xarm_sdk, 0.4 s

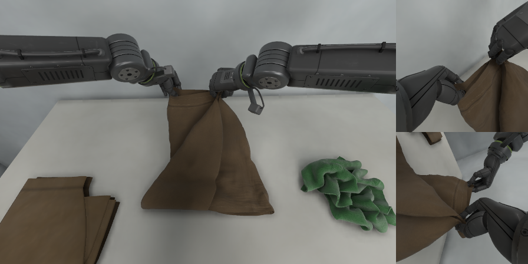R 568 -69 1036, 51 -9 -85, 28 96 6, 1, tips 13 35 103, 18 50 106, 0 48 106, -11 42 103, -23 42 92. L 564 62 1035, -2 -29 -96, -98 20 -4, 0, tips 9 -43 100, 18 -49 106, 1 -51 106, -10 -44 103, -24 -45 92. Base. Head 0 49. Camera 133 0 1368, 66 0 -75, 0 -100 0
right.set_servo_cartesian([567.9, -68.5, 1036.2, 175.7, 31.0, 161.4])
right.set_gripper_position(10)
right.move_thumb(13.2, 35.5, 103.1)
right.move_index(17.7, 50.4, 105.9)
right.move_middle(0.0, 47.7, 105.8)
right.move_ring(-11.2, 41.9, 102.6)
right.move_little(-22.9, 42.4, 91.9)
left.set_servo_cartesian([564.2, 62.5, 1035.3, -177.4, -16.8, -102.1])
left.set_gripper_position(0)
left.move_thumb(9.0, -43.0, 99.8)
left.move_index(18.0, -49.4, 105.5)
left.move_middle(0.7, -51.3, 106.1)
left.move_ring(-10.4, -43.8, 102.8)
left.move_little(-23.5, -44.8, 91.7)
base.move(0.0, 0.0, 0.0)
head.move(0.0, 48.7)

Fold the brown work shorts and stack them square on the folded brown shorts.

right.set_servo_cartesian([564.9, -66.8, 1095.7, 175.8, 36.3, 159.5])
right.set_gripper_position(0)
right.move_thumb(19.5, 71.0, 79.0)
right.move_index(16.2, 25.2, 93.7)
right.move_middle(3.9, 33.8, 99.1)
right.move_ring(-11.0, 41.1, 102.2)
right.move_little(-22.8, 42.4, 91.9)
left.set_servo_cartesian([562.8, 66.5, 1094.7, -178.8, -18.9, -101.7])
left.move_thumb(17.6, -70.0, 80.5)
left.move_index(16.5, -25.1, 93.4)
left.move_middle(3.6, -36.9, 98.9)
left.move_ring(-10.2, -42.7, 102.4)
left.move_little(-23.4, -45.2, 91.8)
